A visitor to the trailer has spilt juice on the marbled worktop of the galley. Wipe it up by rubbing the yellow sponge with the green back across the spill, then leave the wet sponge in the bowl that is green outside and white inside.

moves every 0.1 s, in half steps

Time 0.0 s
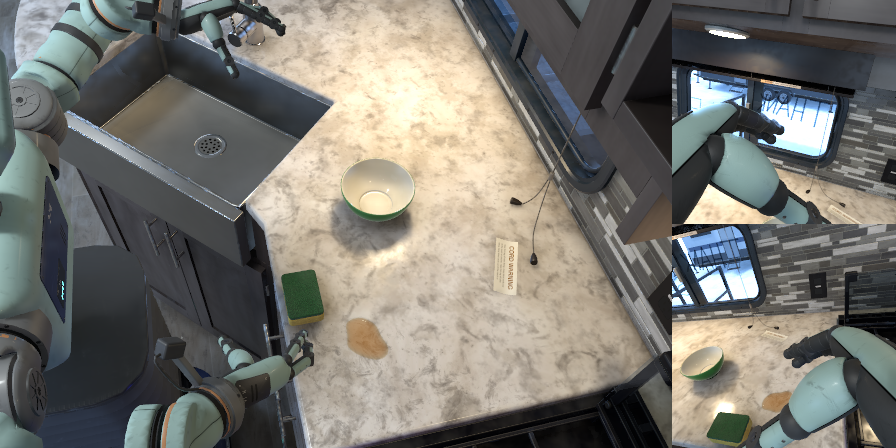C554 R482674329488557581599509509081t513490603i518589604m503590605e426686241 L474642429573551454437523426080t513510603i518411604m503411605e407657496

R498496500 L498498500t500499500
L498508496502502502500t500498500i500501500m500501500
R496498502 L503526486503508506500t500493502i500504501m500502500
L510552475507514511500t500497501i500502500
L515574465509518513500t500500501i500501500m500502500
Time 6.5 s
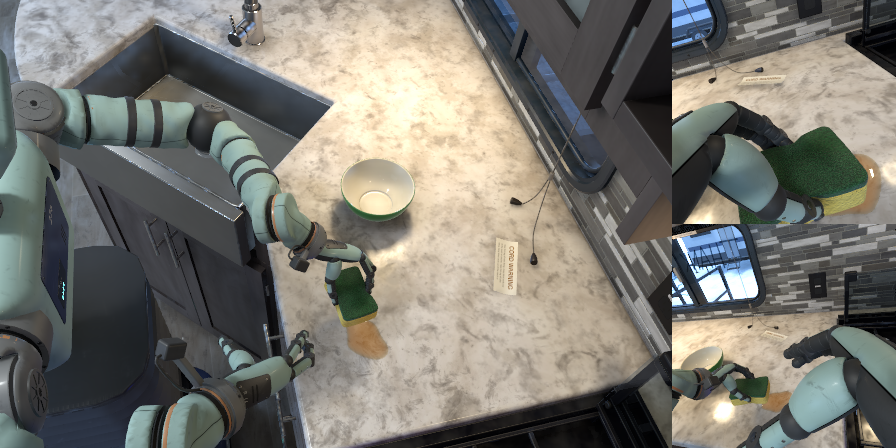C554 R482674329488557581599509509081t513490603i518589604m503590605e426685241 L516732379523586454411499455047t512495605i518436606m504434605e444706454

L589516476500472498500
L581526478500476498500
L562526484500482498500
L541520490500488498500t500496500
L520510496
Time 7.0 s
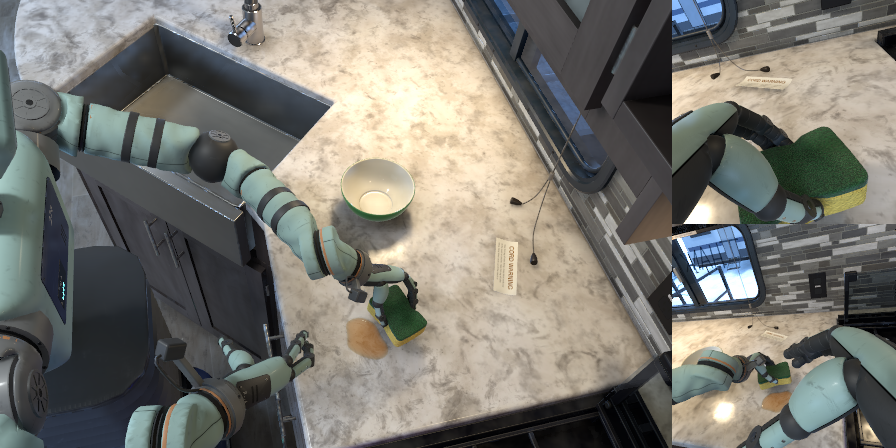C554 R482674329488557581599509509081t513490603i518589604m503590605e426685241 L534738374530586459420499440048t512496605i518436606m504434605e449703433

hold
L498498502500498498500
hold
hold
L492514497
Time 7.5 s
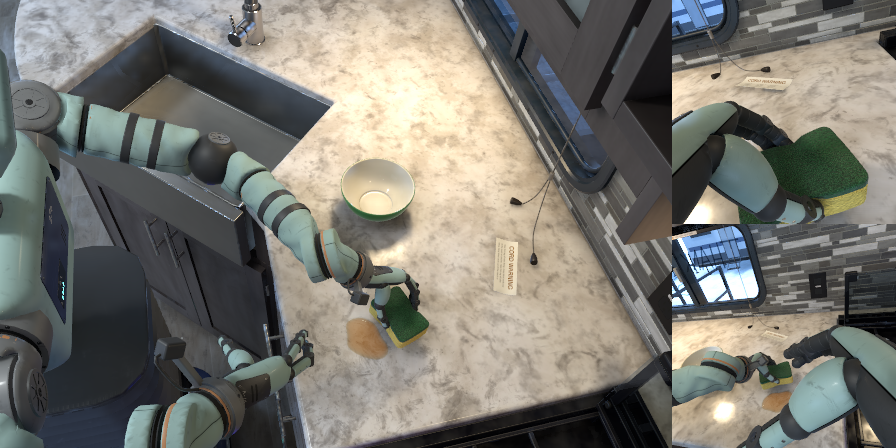C554 R482674329488557581599509509081t513490603i518589604m503590605e426685241 L534739374531586459420500440048t512496605i518436606m504434605e449703431

L488528495
L483530490
L475524486e494512497
L462512476
L449500467
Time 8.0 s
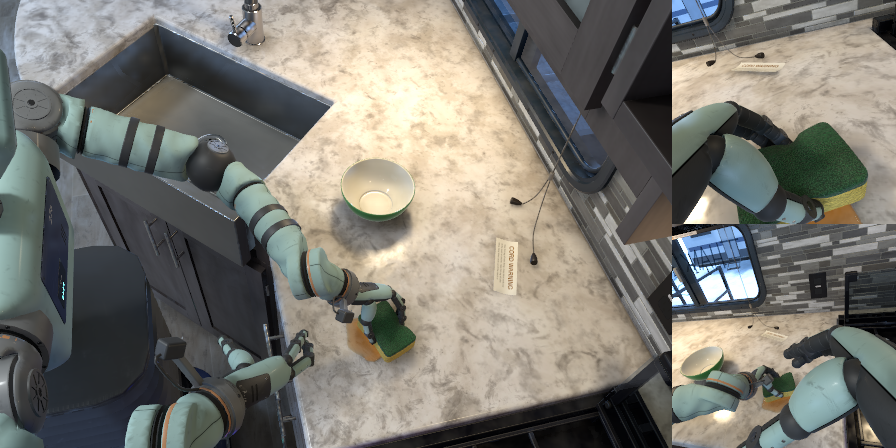C554 R482674329488557581599509509081t513490603i518589604m503590605e426685241 L527746369531586459420500440048t512496605i518436606m504434605e448708431

L444498460
L444500460
L444498460e491516487
L443498466e491516491
L448498495e489520511
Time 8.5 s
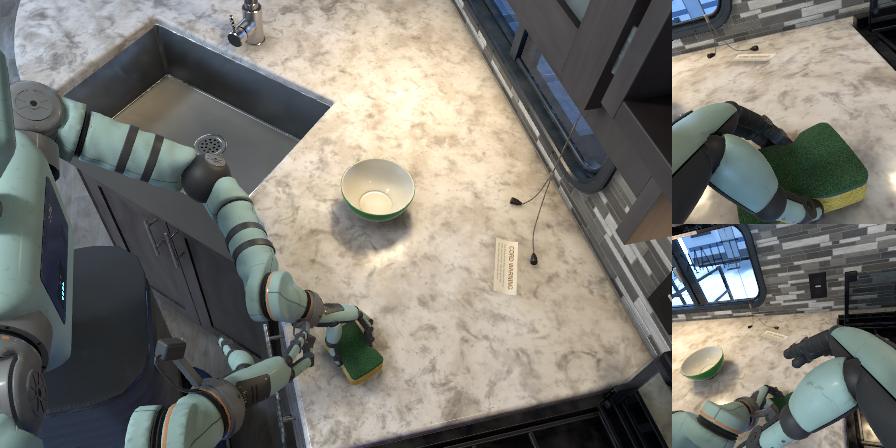C554 R482674329488557581599509509081t513490603i518589604m503590605e426685241 L513745359531586459420500440048t512496605i518436606m504434605e445713429

L458498522
L478498538
L500498544
L524498545
L544498544
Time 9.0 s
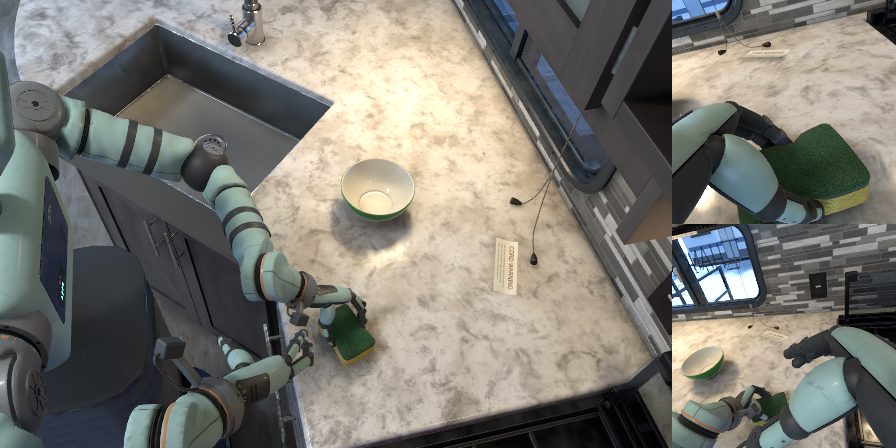C554 R482674329488557581599509509081t513490603i518589604m503590605e426685241 L513746370531586459420500440048t513496604i518436606m504435605e443716437

L554498543e512474519
L552496541e513472515
L546492539
L537482534
L523462530
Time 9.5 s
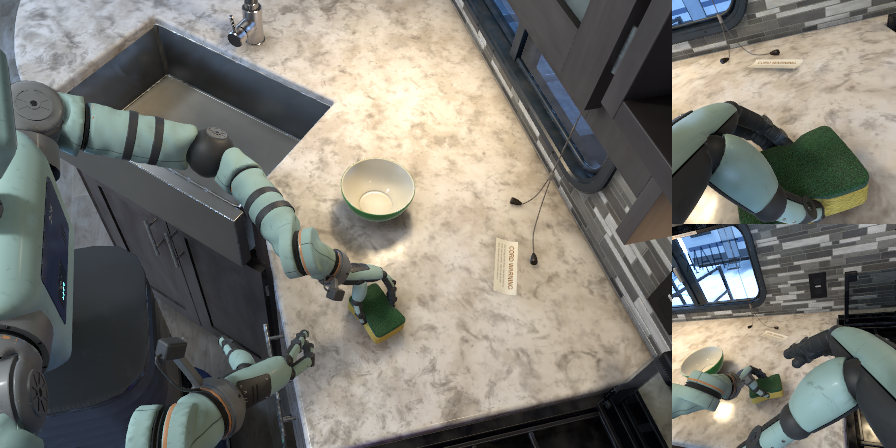C554 R482674329488557581599509509081t513490603i518589604m503590605e426685241 L526743380530586459420500440048t513496604i518436606m504435605e446710441

L511442533500498498500
L503436555500494498500
L498440578500490500500e495476554
L495448590500486500500e490478559
L495454594500484500500e487482555
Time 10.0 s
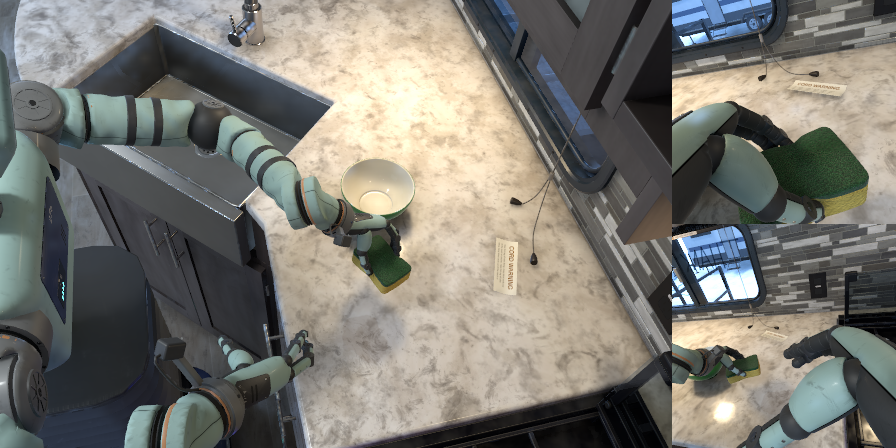C554 R482674329488557581599509509081t513490603i518589604m503590605e426685241 L527728399535586462426500433048t512496604i518436606m504435605e445704453

L495460592500484500500e485486551
L494466584500486500500e484486545
L496476566500488500500
L496482544500492500500
L498490522
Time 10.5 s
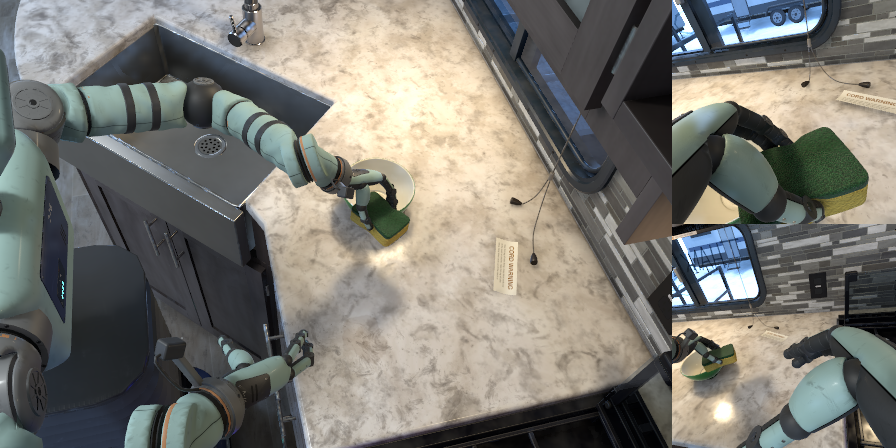C554 R482674329488557581599509509081t513490603i518589604m503590605e425685241 L526722416538586466433500426048t512496604i518436606m504435605e441701464

hold
L498496502
hold
L496498504500498500500
L496498518500496500500
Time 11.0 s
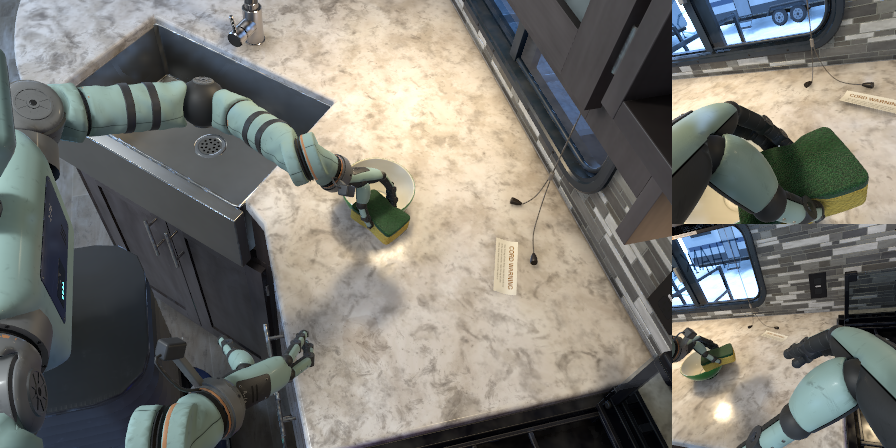C554 R482674329488557581599509509081t513490603i518589604m503590605e425685241 L526722417539586466434500425048t512496604i518436606m504435605e440701465

L497498536500492500500
L498498560500486500500
L498500578500482500500
L498504586500480500500
L496510582500480500500e481498530
